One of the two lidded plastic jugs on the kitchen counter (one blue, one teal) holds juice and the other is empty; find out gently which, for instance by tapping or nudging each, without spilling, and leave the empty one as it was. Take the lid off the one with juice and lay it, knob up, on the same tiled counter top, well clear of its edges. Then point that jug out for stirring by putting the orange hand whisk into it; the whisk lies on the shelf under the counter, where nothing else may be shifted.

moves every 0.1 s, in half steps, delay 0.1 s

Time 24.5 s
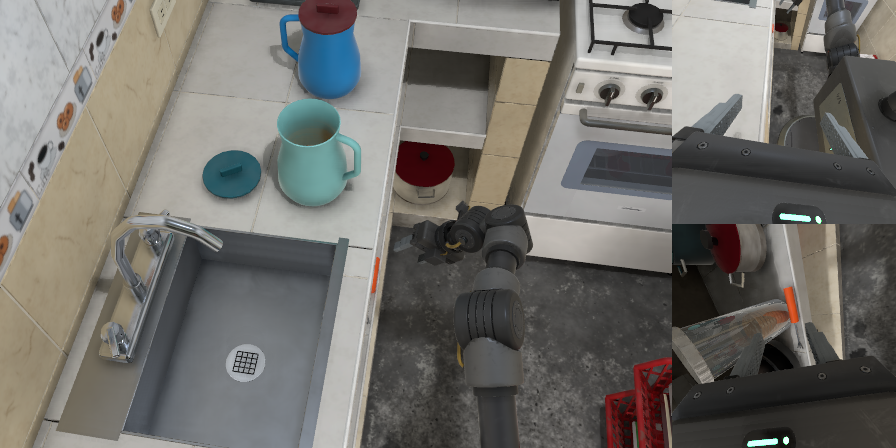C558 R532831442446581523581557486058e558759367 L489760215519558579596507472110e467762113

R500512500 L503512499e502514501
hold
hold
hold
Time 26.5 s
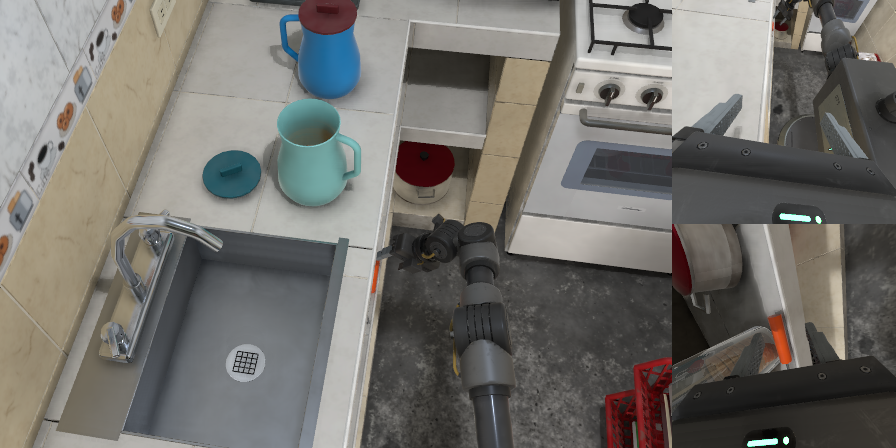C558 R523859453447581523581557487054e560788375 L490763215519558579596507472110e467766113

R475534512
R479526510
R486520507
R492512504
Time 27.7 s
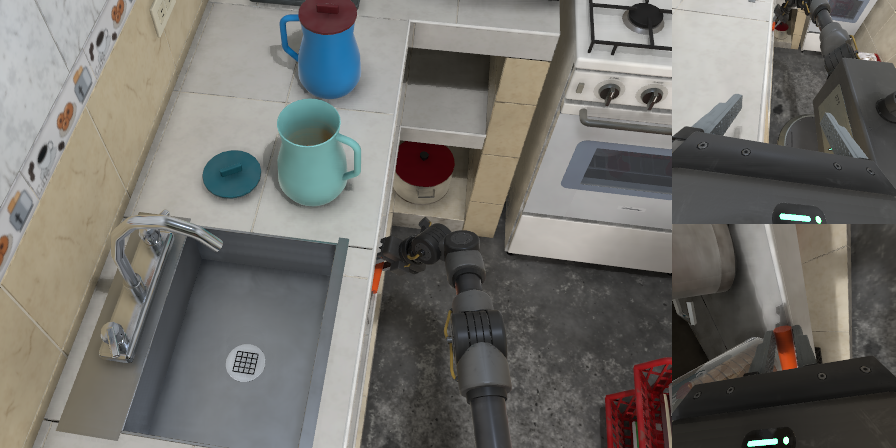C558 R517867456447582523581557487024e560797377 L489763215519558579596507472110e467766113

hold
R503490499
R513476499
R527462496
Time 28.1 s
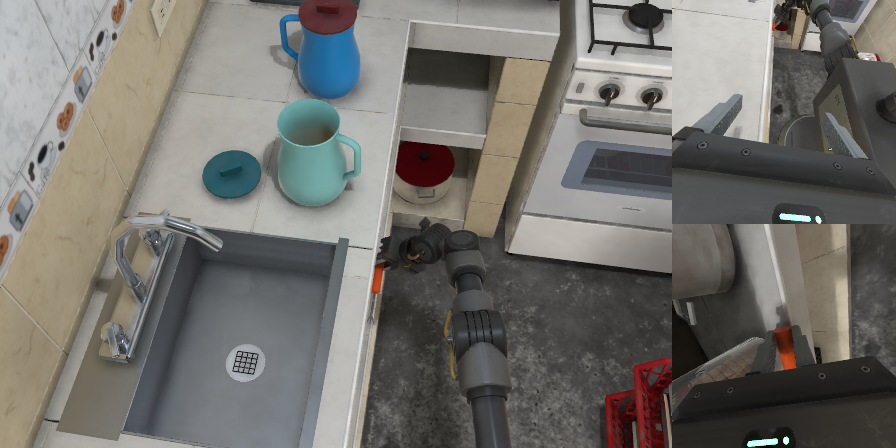C558 R517867456447582523581557487023e560797377 L489763215519558579596507472110e467766113

R542452491
R550450490
R553450489
R549458491499500502500
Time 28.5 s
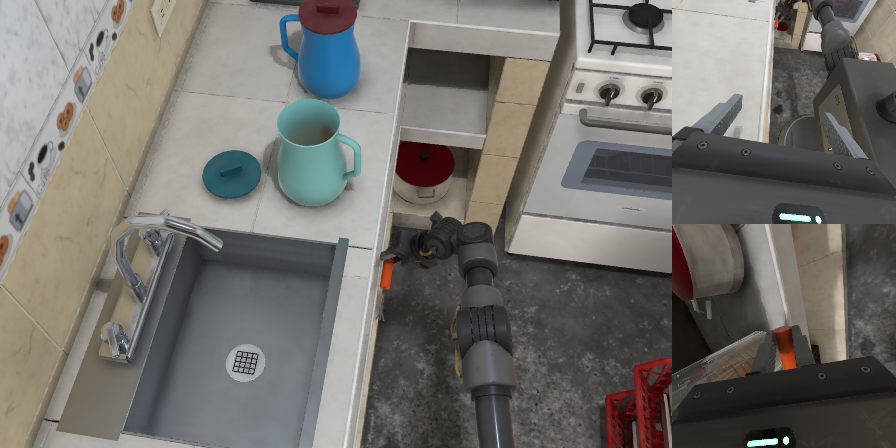C558 R524859455447581523581557487023e562791376 L489763215519558579596507472110e467766113

R540468493
R528480494
hold
hold
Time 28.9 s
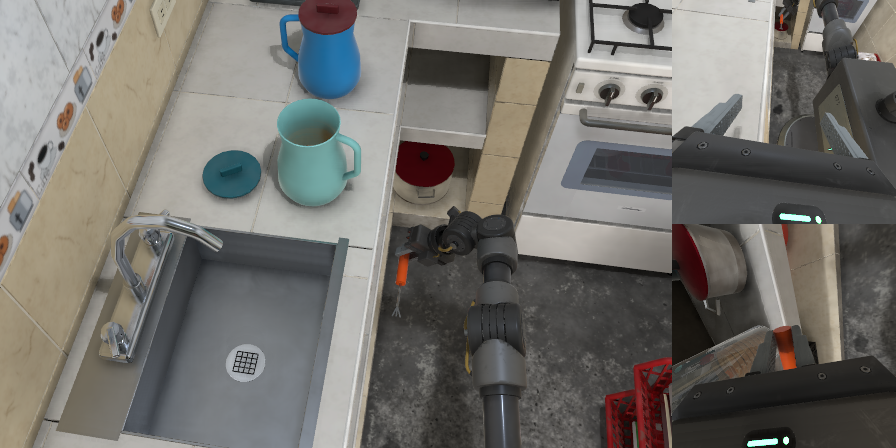C558 R532852454446581523581557487023e567787375 L490763215519558579596507472110e467766113

hold
hold
R500498500
R500490500e500492500 L500492500e500490500
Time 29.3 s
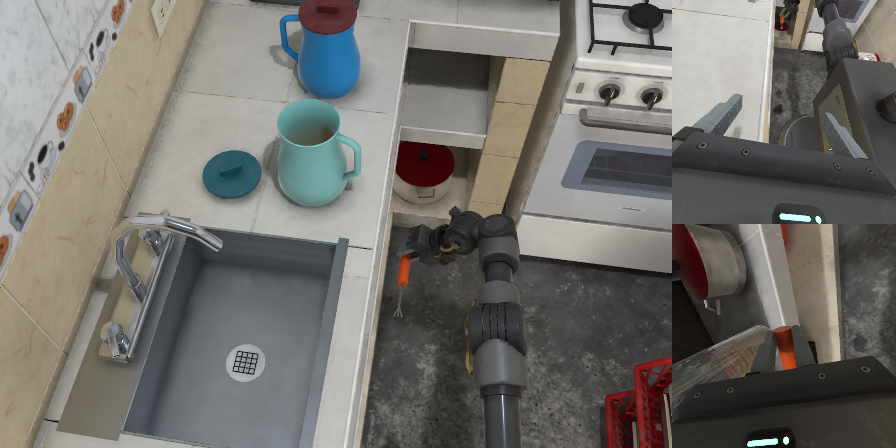C558 R532852454446581523581557487023e567786375 L489763215519558579596507472110e467766113

R500476500e500478500 L500476500e500476500
R500458500e500462500 L501458498e500460500
R501446498e501452498 L501446498e502450501
R500444500e501448498 L500446500e502448501
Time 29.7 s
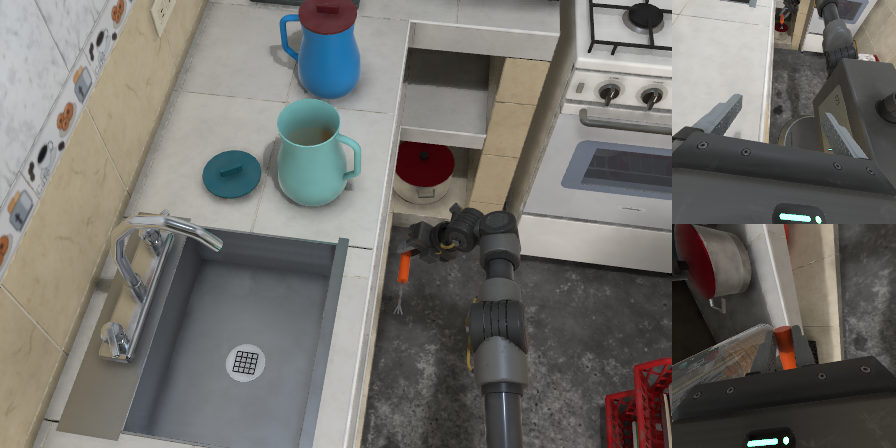C558 R532848454446581523581557487023e567783375 L489759215519558579596507472110e467762113

R500448500e500450500 L500450500e502450501
R500452500e500454500 L500452500e500452500
R501450498e500452500 L500450500e500452500
R501452498e500454500 L500454500e500454500
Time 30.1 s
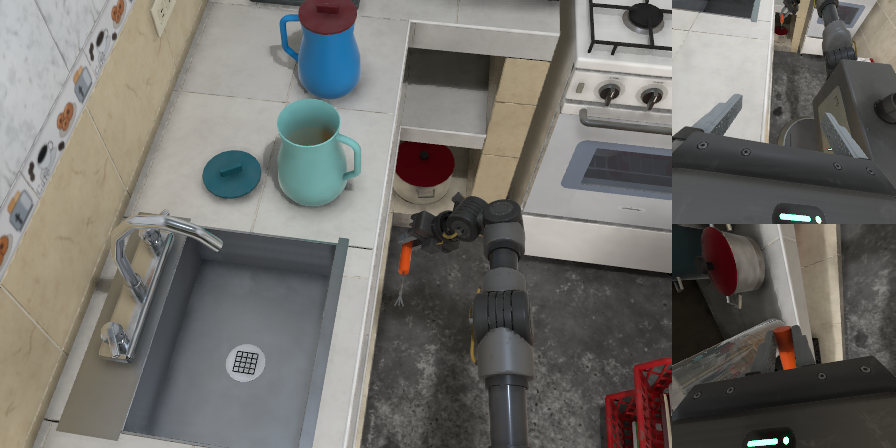C558 R532837454446581523581557487023e567773375 L489748215519558579596507472110e468751113

R500454500e500454500 L500456500e500454500
R500464500e499460502 L501464498e497462498
R500478500e499472502 L501478498e497474498
hold
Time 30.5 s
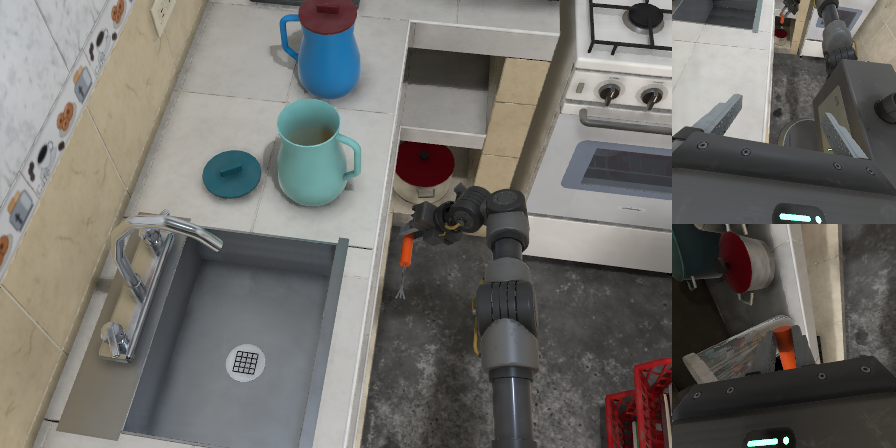C558 R532829454446581523581557487023e567764375 L490740215519558579596507472110e468743113

hold
hold
L500498500
hold
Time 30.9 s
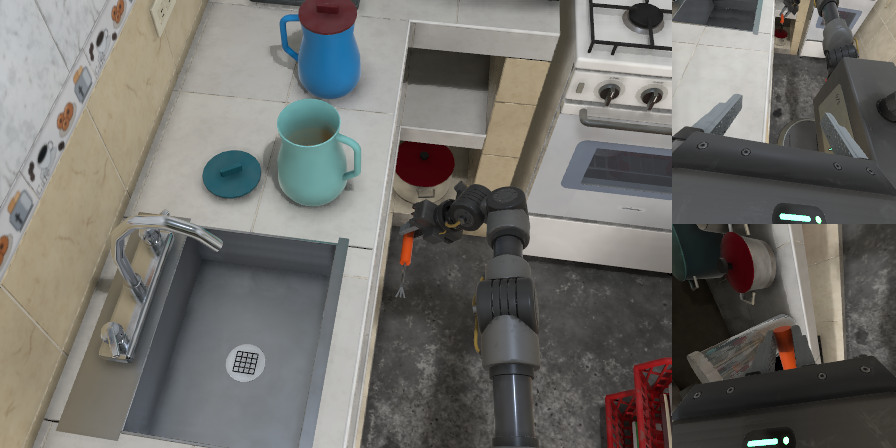C558 R532828454446581523581557487023e567763375 L490739215519558579596507472110e467742113

R501490498503500499500
R509460494509502497500
R517424489517504492500
R523392484524506489500
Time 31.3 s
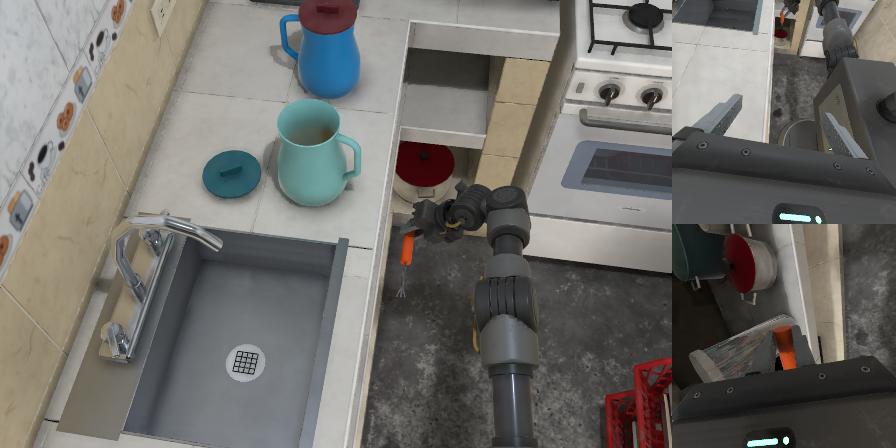C558 R533826453447581525581557488023e565759375 L490739215519558579596507472110e467742113

R527380482527506489500
R528378483528506487500
R529382485528506487500
R527378484528506487500
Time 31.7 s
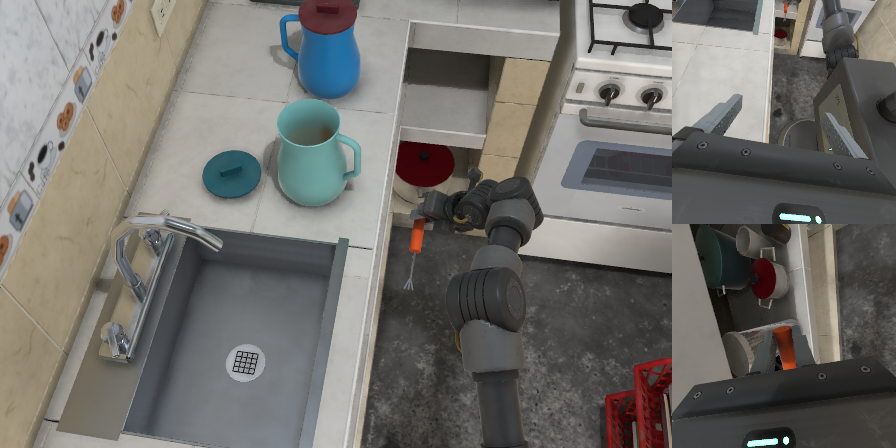C558 R538804450454579541585553494023e552737366 L489739215519558579596507472110e467742113

R525376483529506488500
R524376482529506488500
R518376483529508488500
R508376484530508486500
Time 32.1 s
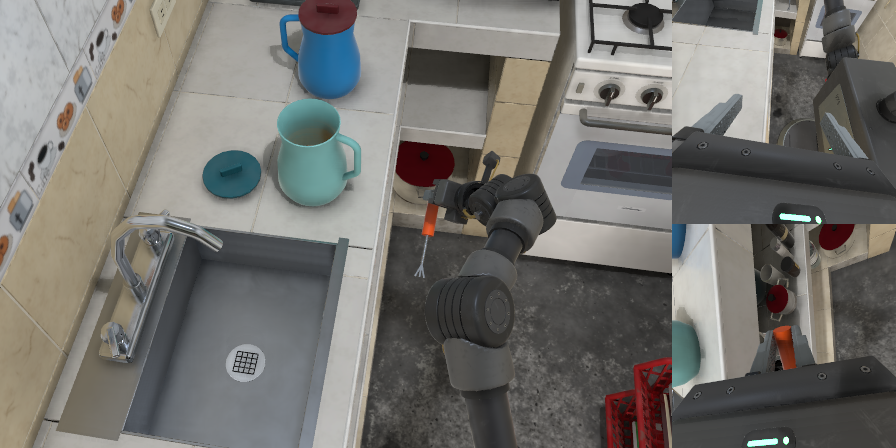C558 R543781447462572557588547500023e542722354 L490739215519558579596507472110e467742113

R495378482530508486500
R479378481533508486500
R463380483533508486500
R449386483533508486500
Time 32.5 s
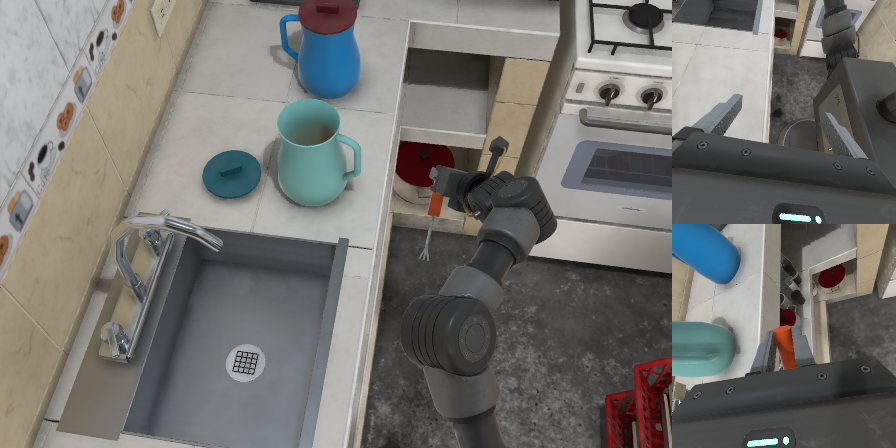C558 R543757444471562573592538504023e532713341 L490739215519558579596507472110e467742113

R436394484532506488500
R426400485535506487500
R421406486534508489500
R414406484533508486500
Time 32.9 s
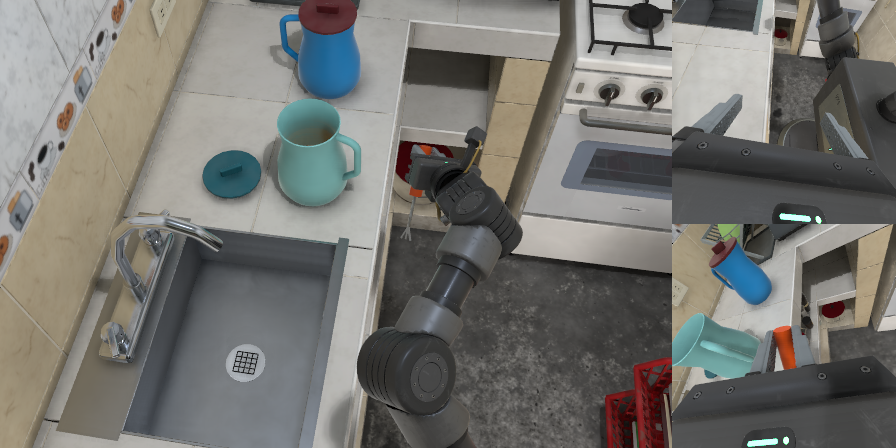C558 R532736441480546586596529507023e516712328 L490739215519558579596507472110e467742113

R414408484532508488500
R416408483532508488500
R416408483534506489500
R413406483533506486500
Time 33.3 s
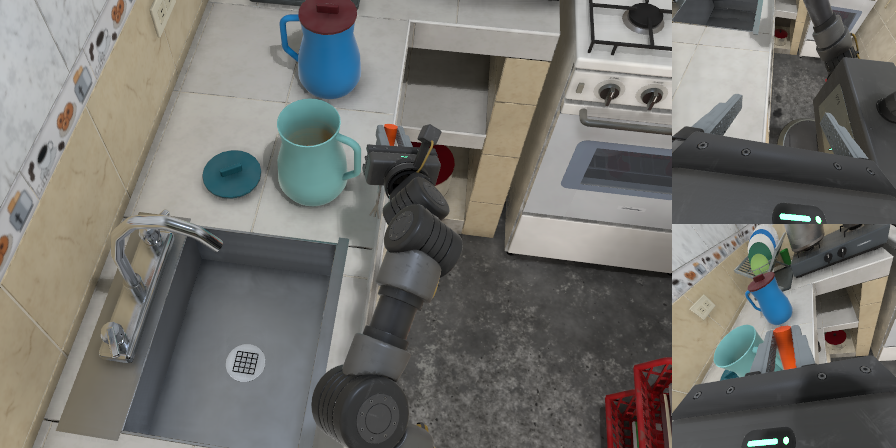C558 R515718438488528595598519507023e502717317 L489739215519558579596507472110e467742113

R414408484533508486500
R414408484532508488500
R415408487534508489500
R414404496534506489500
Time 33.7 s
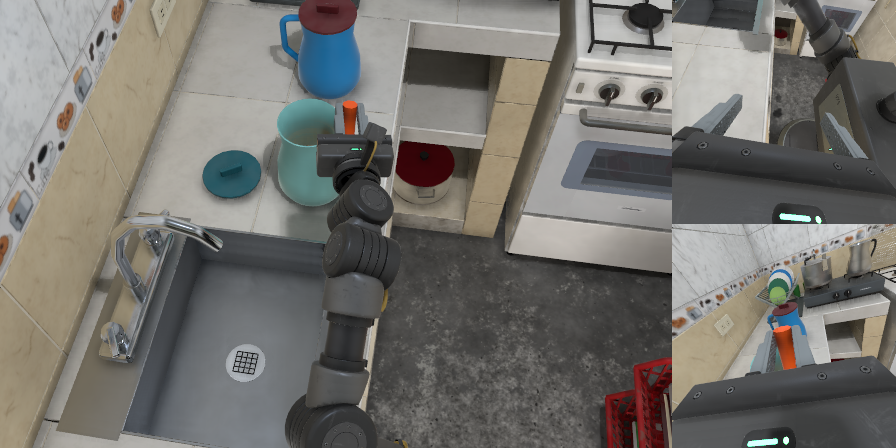C558 R499700434494508600600509505023e493724311 L489739215519558579596507472110e467742113

R420414517529506488500
R443440551522504493500
R468466575513502494500
R489486579
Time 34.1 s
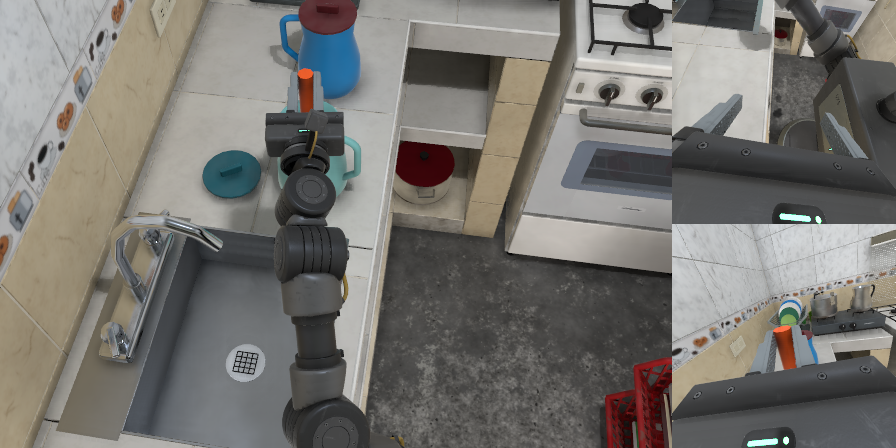C558 R483684437499489599600501501023e493728317 L489739215519558579596507472110e467742113

R499496559
R504498531
hold
hold
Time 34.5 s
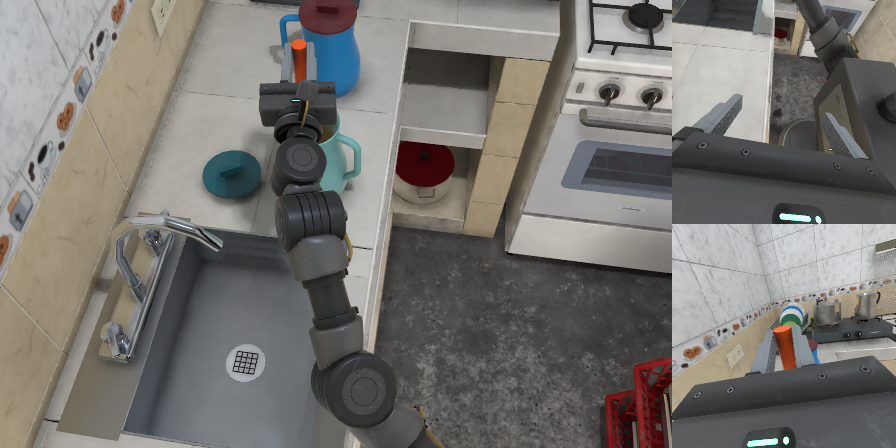C558 R482682449499487599600500501023e501727330 L490739215519558579596507472110e467742113

hold
R502500501
hold
R501510503
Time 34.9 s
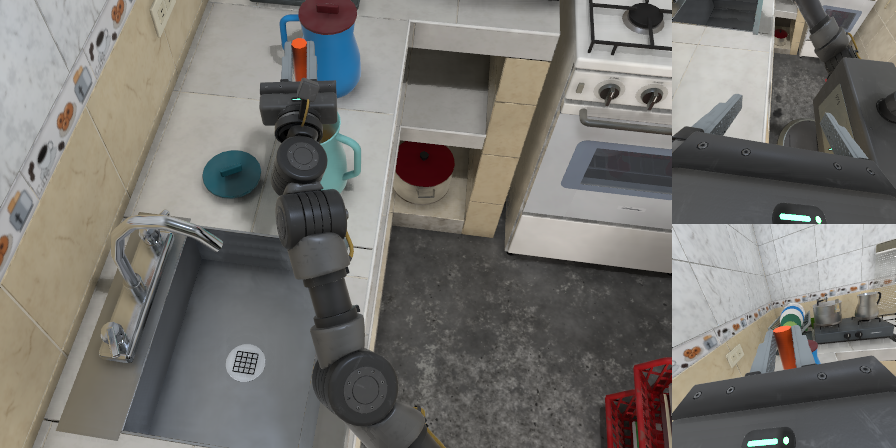C558 R482682449499487599600500501023e502727330 L489739215519558579596507472110e467742113

R500538512490500501500
R498572521481500500500
R501594527476500501500
R501604527474500500500
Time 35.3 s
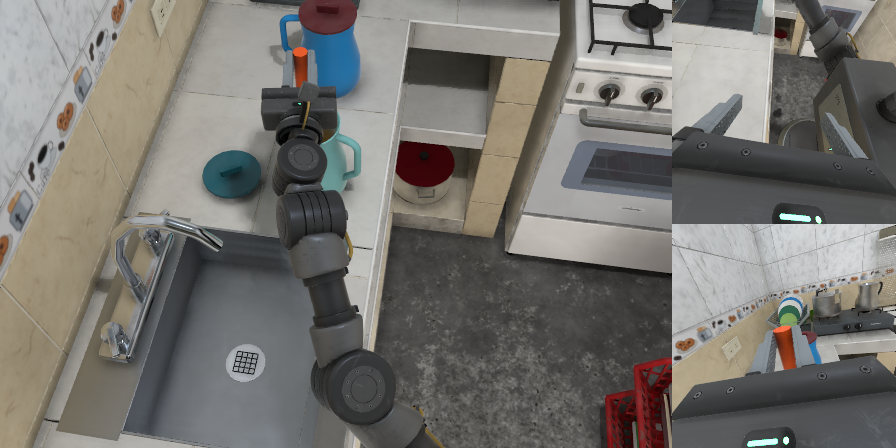C558 R482691451499494600600500501023e501728331 L489739215519558579596507472110e467742113

R500604526472500499500
R501606527471500500500
R501604527471500500500
R502598523474502500500
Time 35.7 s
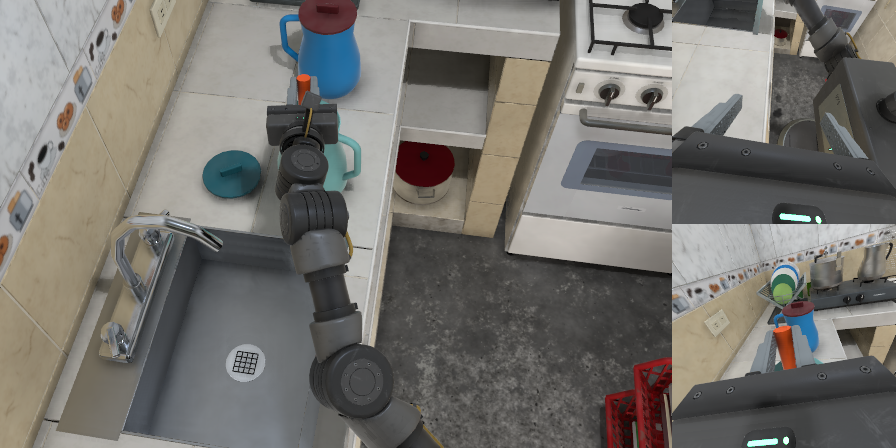C558 R482711457498512599600500502023e500732333 L489739215519558579596507472110e467742113

R500578512484500499500
R500558500491500499500
R500542493
R501530491
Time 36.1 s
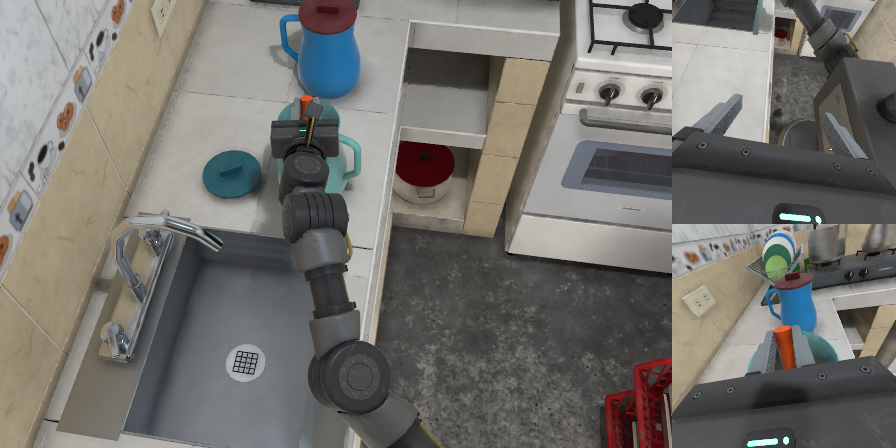C558 R482726459499522597600500502023e500735335 L489739215519558579596507472110e467742113

R502516497
hold
hold
R501498498
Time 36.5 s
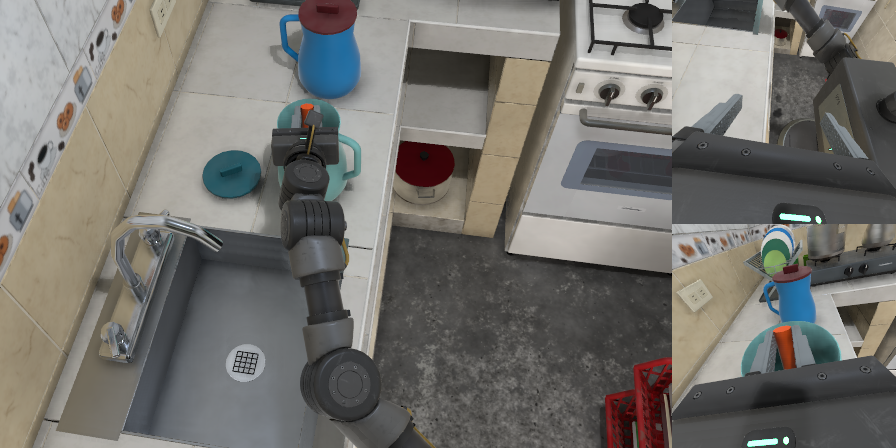C558 R482729458499523597600499501023e497737334 L489739215519558579596507472110e467742113

hold
R498498499500500500515
R500498500500500500514
hold
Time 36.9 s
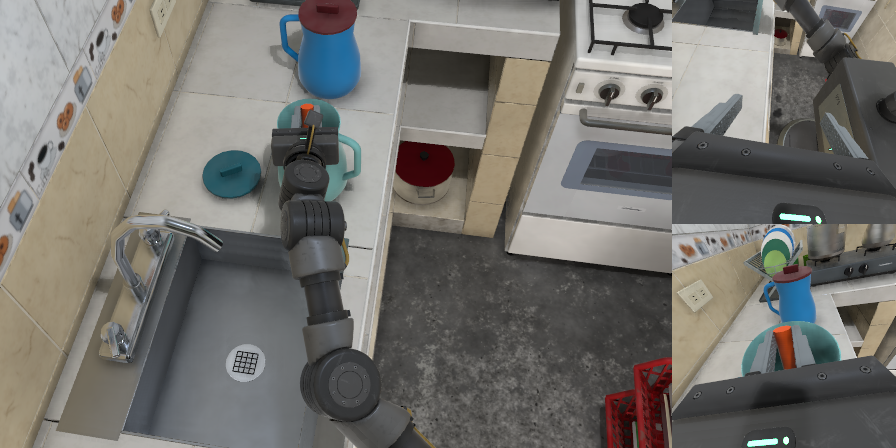C558 R482729458499523597600499501023e496737333 L489739215519558579596507472110e467742113

hold
hold
R500492486
R500480467
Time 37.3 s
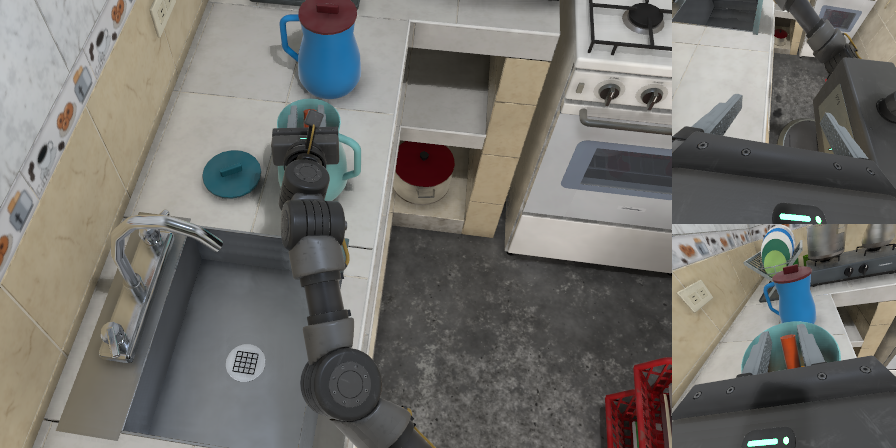C558 R482729458499523597600500501037e497737334 L489739215519558579596507472110e467742113

R500466445
R499460432
R501456422
R501452415
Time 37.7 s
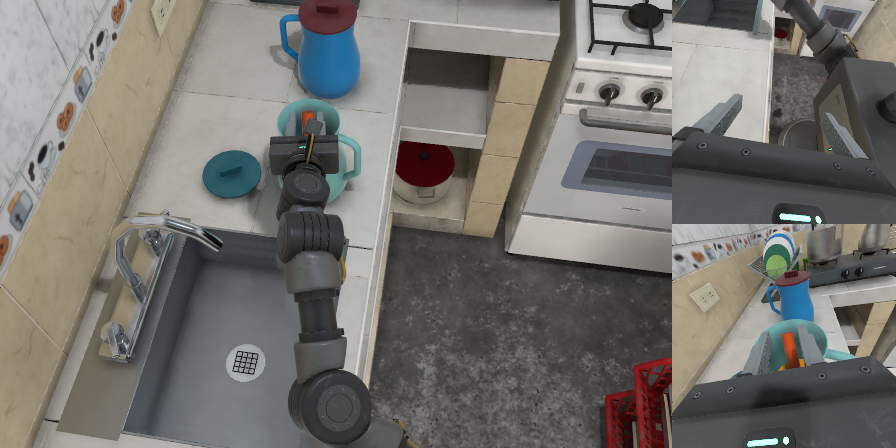C558 R482723447499522597600500502037e493734325 L489739215519558579596507472110e467742113

R501448412
R502448413
R501458429
R501470448
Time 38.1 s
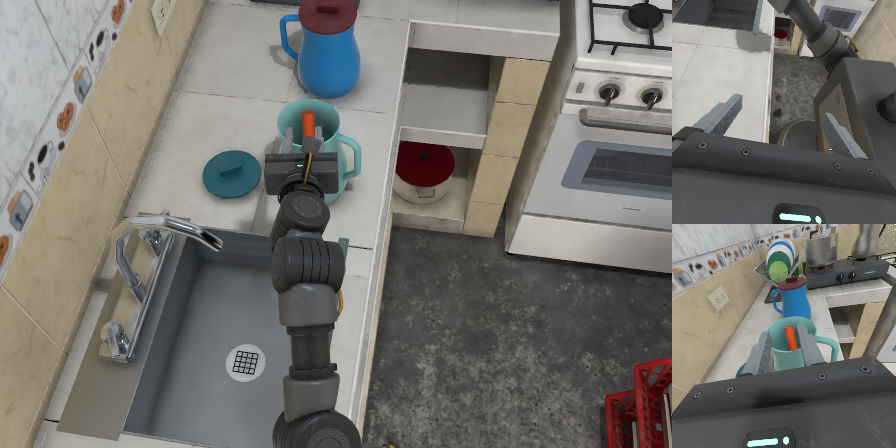C558 R482713431498522598600500502037e489730311 L489739215519558579596507472110e467742113

R501484469
hold
hold
hold
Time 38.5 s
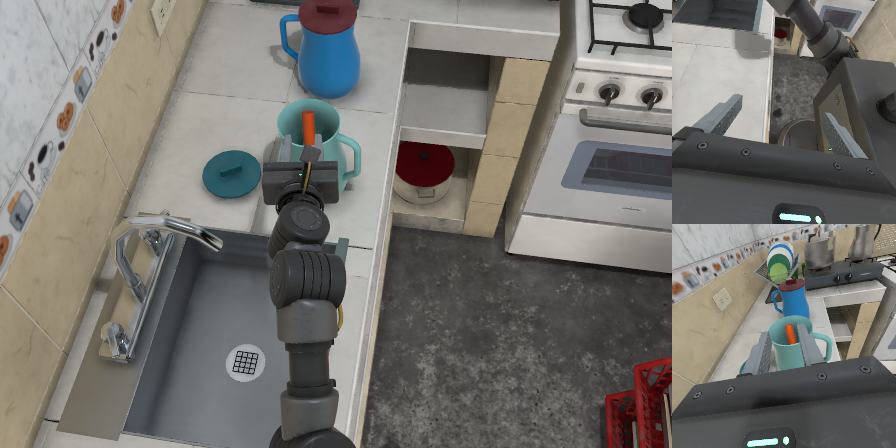C558 R482710425499523597600500501037e488728304 L489739215519558579596507472110e467742113

hold
hold
hold
hold
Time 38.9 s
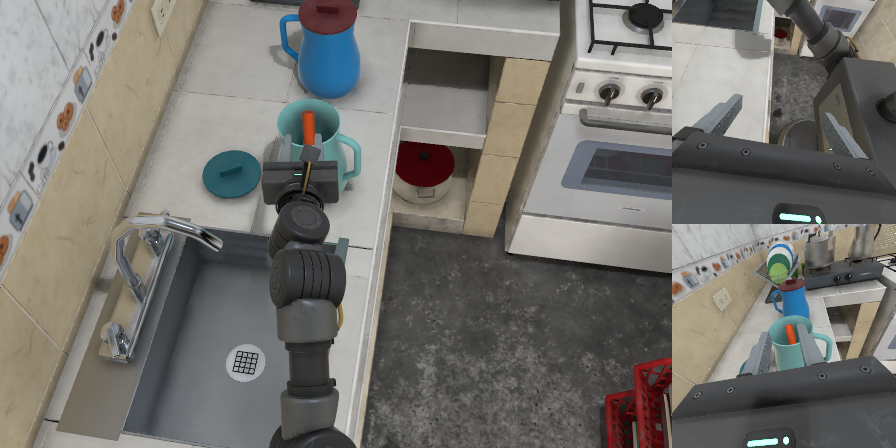C558 R482710425499523597600500501037e488727304 L489739215519558579596507472110e467742113

hold
hold
hold
hold
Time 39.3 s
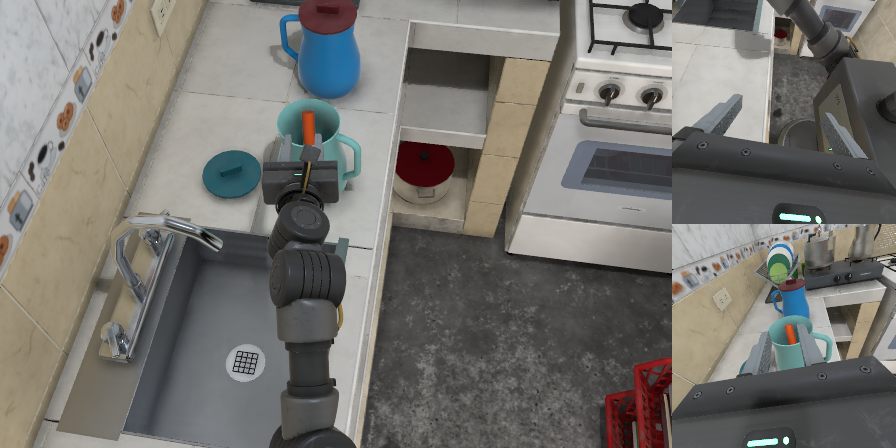C558 R482710425499523597600500501037e488727304 L489739215519558579596507472110e467742113

hold
hold
hold
hold
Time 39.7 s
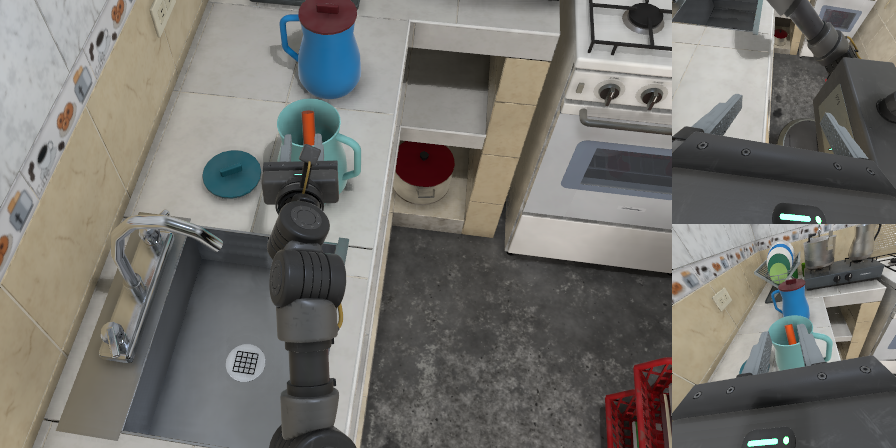C558 R482710425499523597600500501037e488727304 L489739215519558579596507472110e467742113

hold
hold
hold
hold
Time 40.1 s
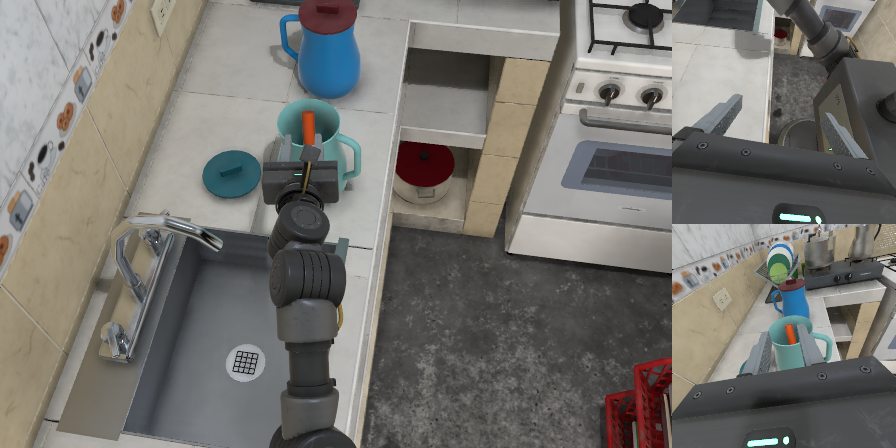C558 R482710425499523597600500501037e488728304 L489739215519558579596507472110e467742113

done
